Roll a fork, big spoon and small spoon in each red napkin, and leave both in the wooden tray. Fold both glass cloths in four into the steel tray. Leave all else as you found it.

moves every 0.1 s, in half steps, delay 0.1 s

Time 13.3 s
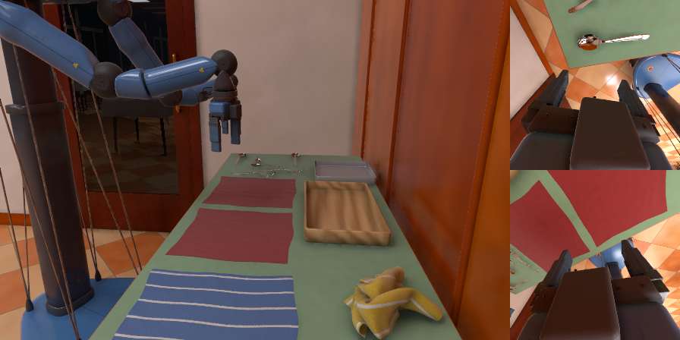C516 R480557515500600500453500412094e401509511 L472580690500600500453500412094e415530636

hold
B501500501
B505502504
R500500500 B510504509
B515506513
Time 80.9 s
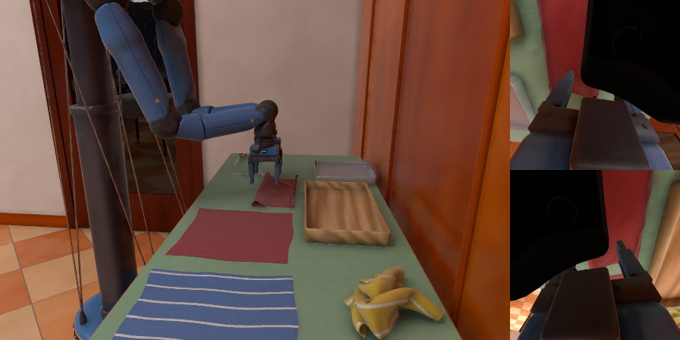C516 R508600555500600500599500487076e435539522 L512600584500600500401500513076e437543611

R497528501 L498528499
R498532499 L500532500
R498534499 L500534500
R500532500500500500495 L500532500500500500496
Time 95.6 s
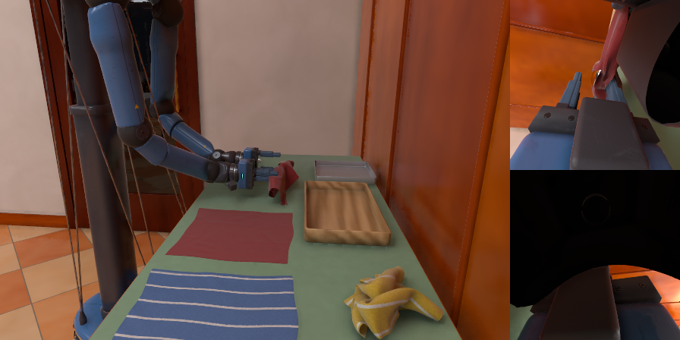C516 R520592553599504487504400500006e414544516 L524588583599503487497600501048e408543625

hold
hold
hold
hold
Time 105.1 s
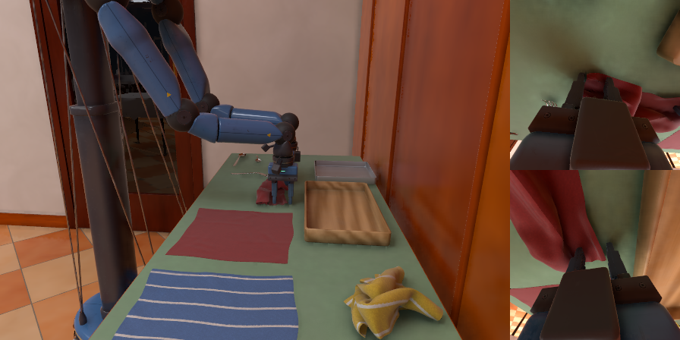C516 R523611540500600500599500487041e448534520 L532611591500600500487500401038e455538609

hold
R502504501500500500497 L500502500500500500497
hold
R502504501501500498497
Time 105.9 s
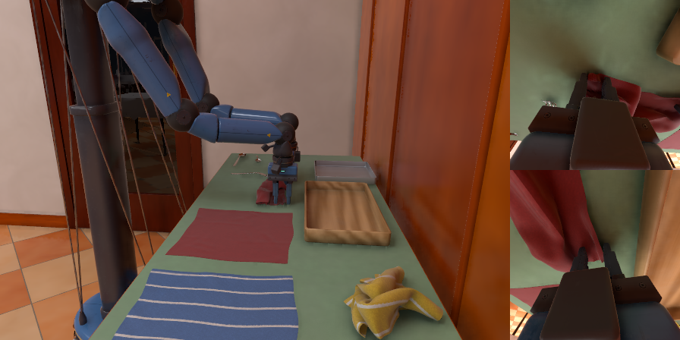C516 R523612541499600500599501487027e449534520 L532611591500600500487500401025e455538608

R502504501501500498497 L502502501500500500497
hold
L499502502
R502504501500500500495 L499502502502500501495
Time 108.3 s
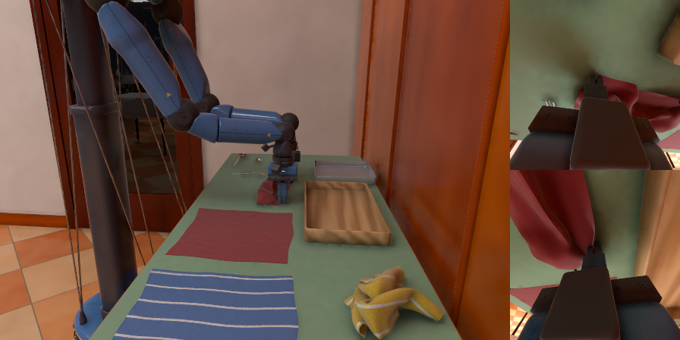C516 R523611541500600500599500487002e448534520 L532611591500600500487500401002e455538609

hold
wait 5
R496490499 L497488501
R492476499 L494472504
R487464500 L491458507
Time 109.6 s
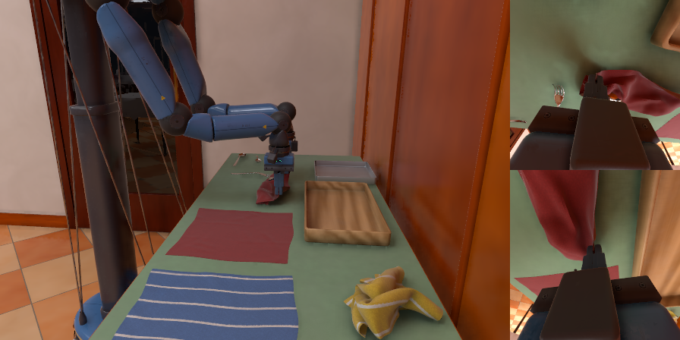C516 R519601540500600500599500487002e442537519 L528599593500600500487500401002e449540610

R479476499 L483466507
R477478500 L476468507
R470478500 L471470509
R470478500 L471470509
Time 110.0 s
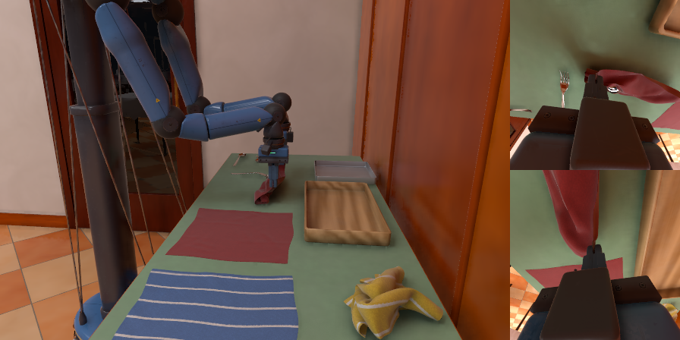C516 R514595540500600500599500487002e436539518 L524592595500600500487500401002e445542611

R470480500 L472472507
R472484501 L475474506
R476486502 L475478506
R480488502 L479482505
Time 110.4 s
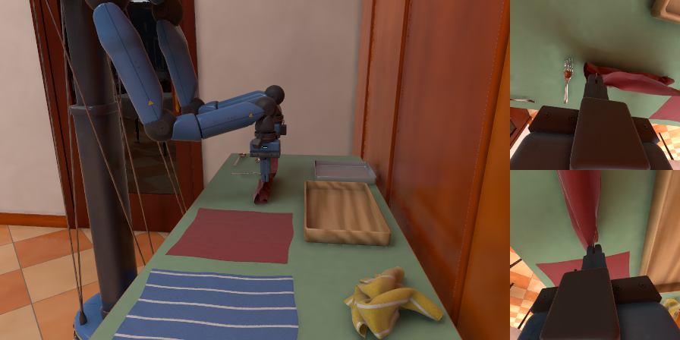C516 R508591540500600500599500487002e431541517 L518586597500600500487500401002e440543612

R485492501 L486488504
R492496499 L493492502
hold
L500500500
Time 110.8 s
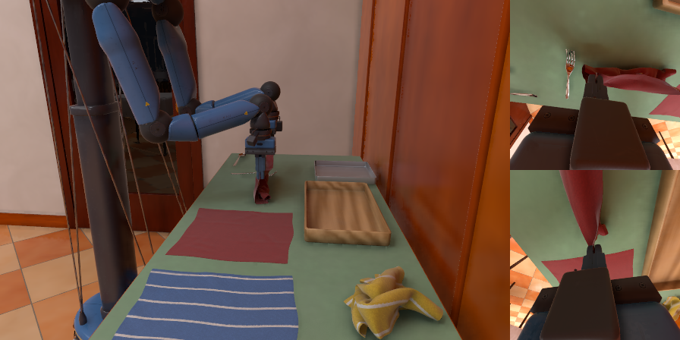C516 R505589540500600500599500487002e430542516 L515583598500600500487500401002e439543613

hold
hold
hold
hold
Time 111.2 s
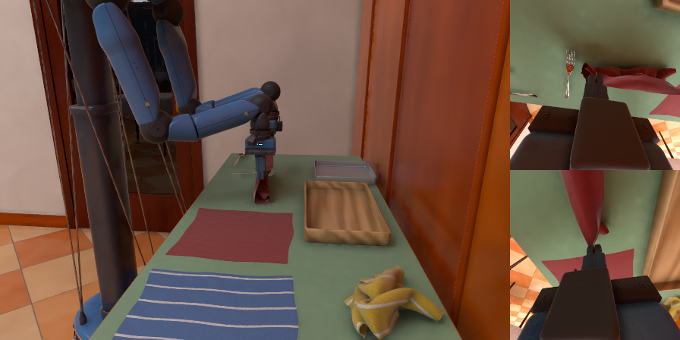C516 R505589540500600500599500487002e430542516 L515583598500600500487500401002e439543613

hold
hold
R502500501 L502500501
R509504499 L509508499
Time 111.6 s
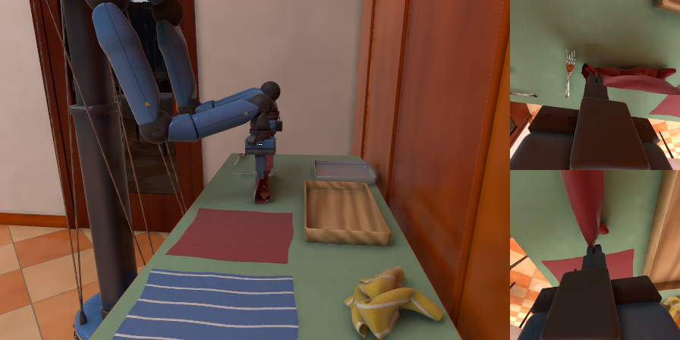C516 R505589540500600500599500487002e430542516 L515583598500600500487500401002e439543613

R518512498 L517516495
R527518497 L526524492
R531520496 L530530492
R534522495 L532534492
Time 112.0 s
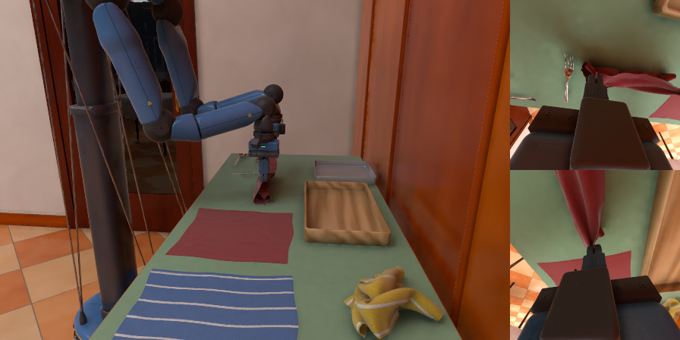C516 R509592540500600500599500487002e433541517 L519587597500600500487500401002e442543612

R534524495 L532536492
R531526496 L532534492
R527526497 L528534493
R525526496 L525536494
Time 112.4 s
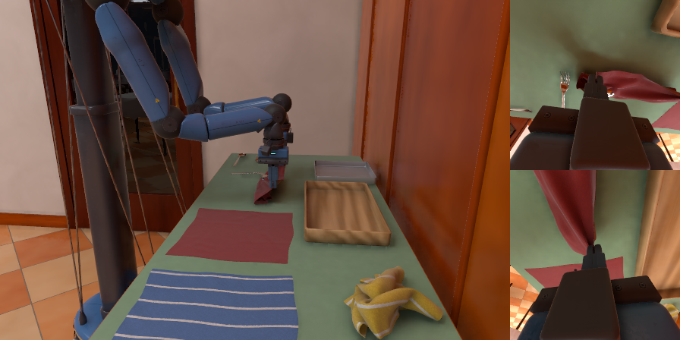C516 R516598539499600500599501487002e439538518 L526595595499600500487500401002e448541611

R520528497 L523538495
R520530498 L521540495
R516532497 L518538496
R513526498 L514528496
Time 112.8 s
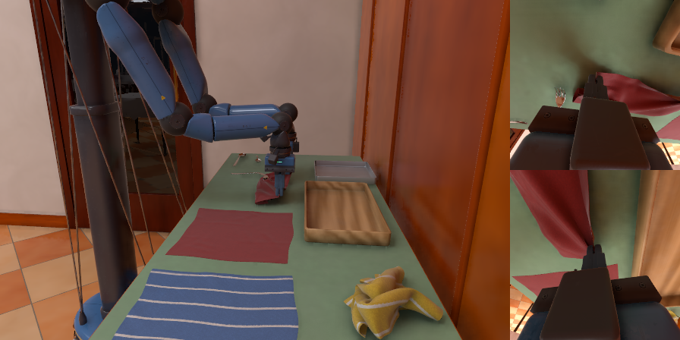C516 R521604538499600500599500487002e445536519 L531604594500600500487500401002e453539610

R509520499 L510520497501500498515
hold
L500502500500500500500
R500500500
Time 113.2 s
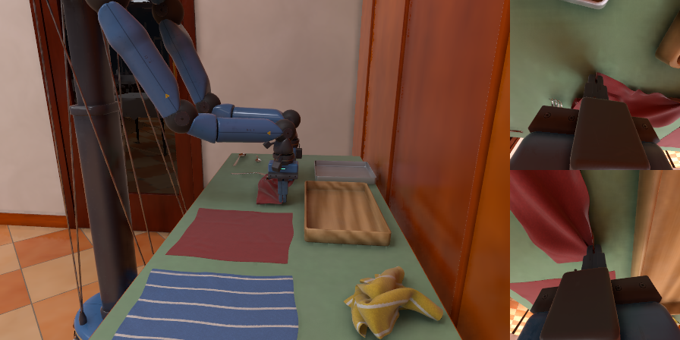C516 R523609538500600500599500487002e447535519 L534609593500600500487500401006e456538609

R500500500 L497498501500500500517
hold
L500500500
hold
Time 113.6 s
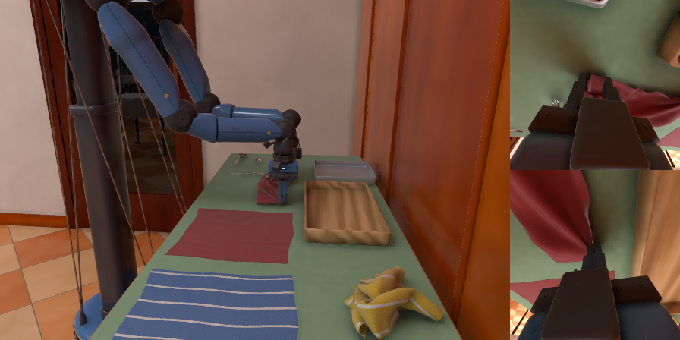C516 R523609538500600500599500487002e447535519 L533609593500600500487500401034e456538609

hold
hold
hold
hold
L498486499500508500500
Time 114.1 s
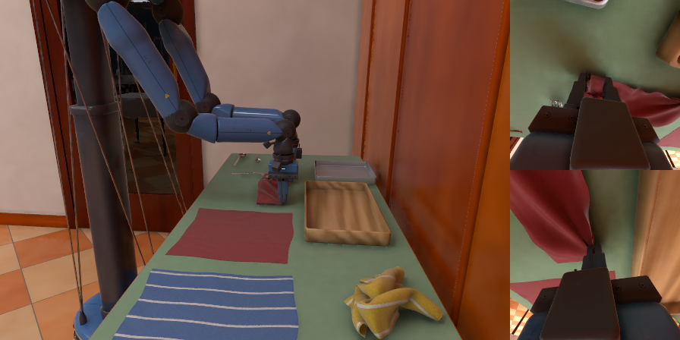C516 R523609538500600500599500487002e447535519 L534609593500600500487500401034e456538609

L497472501500514500500
L496464501500520500500
L496460501500524500500
L496464501500524500500
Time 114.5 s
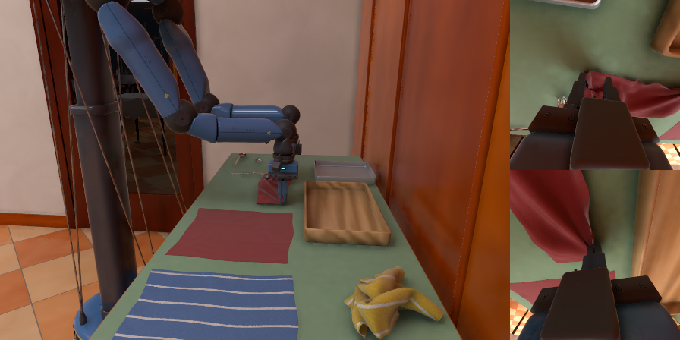C516 R523609538500600500599500487002e447535519 L533603593500600500475500403034e454539609

L494472500500526500500
L494482500500528500500
L492490499500528500500
L490494499502530501500
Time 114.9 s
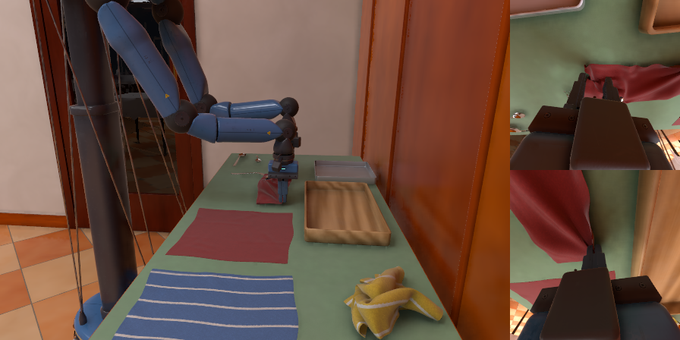C516 R523609538500600500599500487002e447535519 L532597593501600500456500410034e453539610

L491494497500532500500
L489494496500532500500
L487496495500534500503
L486496493500536500500
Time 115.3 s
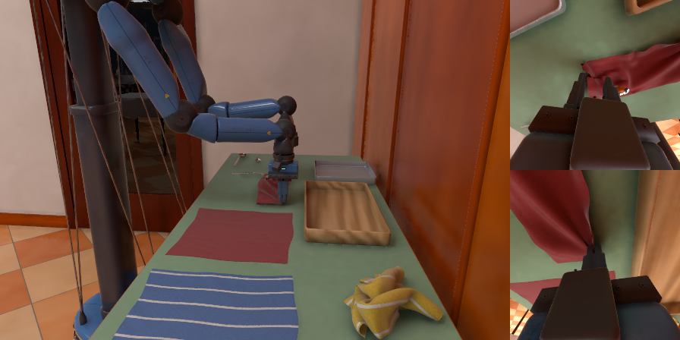C516 R523609538500600500599500487002e447535519 L529596593501600500435500424034e451540610

L484496492499536502500
L484496492500538500500
L484496490500538500500
L484496490500538500500
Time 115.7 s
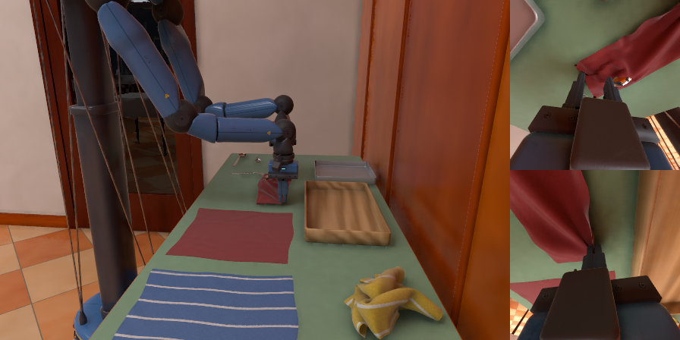C516 R523609538500600500599500487002e447535519 L526595591500600500418500443037e448541610

L484496492500536500500
L484498492502534501500
L484498490500534500500
L484498490500534500500
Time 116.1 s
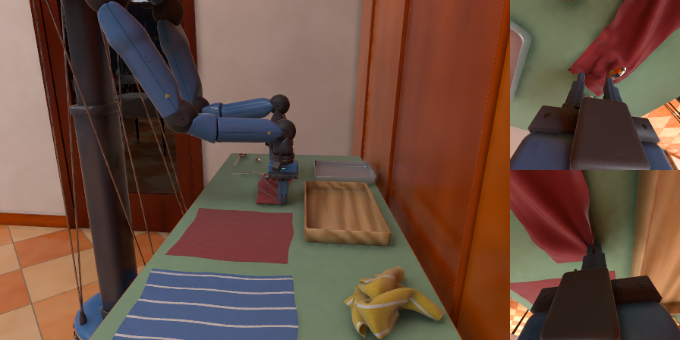C516 R523609538500600500599500487002e447535519 L523595589500600500405500469037e446542610

L486498493500532500500
L487498493500530500500
L488498492500528500500
L490498492500524500500
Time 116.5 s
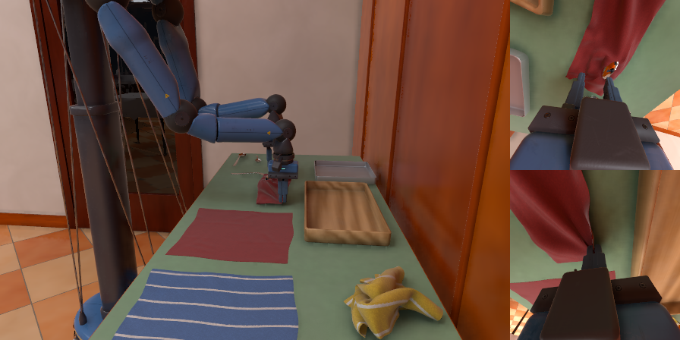C516 R523609538500600500599500487002e447535519 L519594587500600500400500493037e443542610

L489498494500520500507
L491498497500516500500
L494498498500512500500
L496498499500508500500
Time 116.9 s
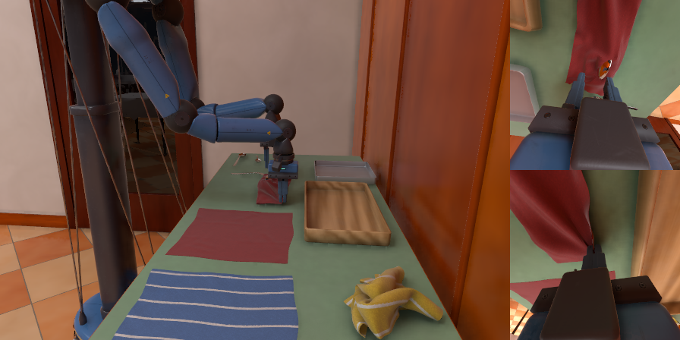C516 R523609538500600500599500487002e447535519 L517594586500600500401500511043e441543610

L498500499
hold
hold
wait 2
L496508499500502500500
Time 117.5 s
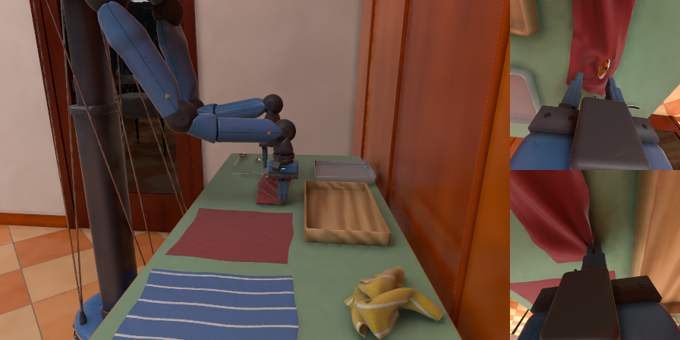C516 R523609538500600500599500487002e447535519 L517594586500600500401500513044e441543610

L492518497500506500496
L489528496500510500500
L487532495500512500500
L484532497500512500500
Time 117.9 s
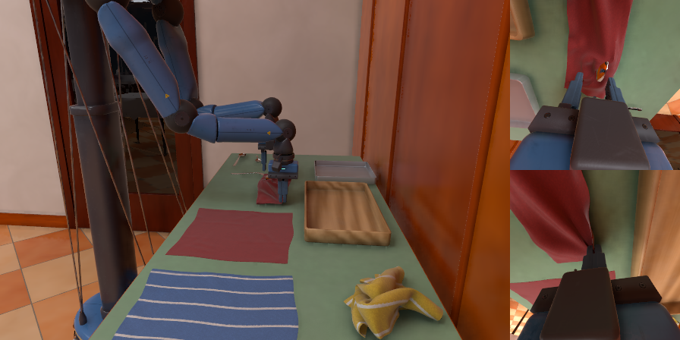C516 R523609538500600500599500487002e447535519 L515599585500600500402500519040e439543610

L486530497500510500496
L491524497500508500500
L492516497500506500500
L496508499
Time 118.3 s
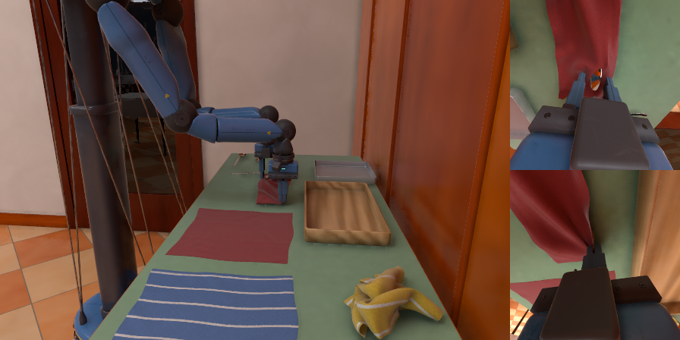C516 R523609538500600500599500487002e447535519 L513605584500600500403500526036e437543611

hold
L500502500500500500494
hold
L500502500500500500497
